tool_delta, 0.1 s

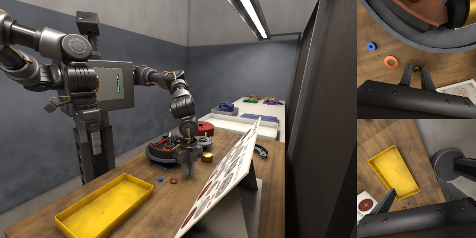R -285 234 508, 0 100 0, -72 0 70, 110. L 44 409 609, 0 100 0, 88 0 48, 22. Base. Camera 425, 0 27 96, 100 -2 0

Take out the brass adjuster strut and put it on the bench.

R500500500 L500500468 B500500500
